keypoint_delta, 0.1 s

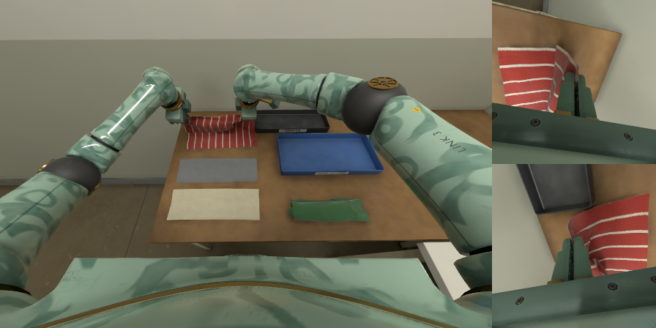R 12 450 507, 2 90 43, 1 43 -91, 3. L -236 452 497, -1 91 42, 0 -42 91, 3. Base. Head 0 58. Camera 545, 0 85 53, 100 0 0

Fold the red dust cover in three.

R500509486500497506500495515 L500509484500497506500495515 B500500500 E500500
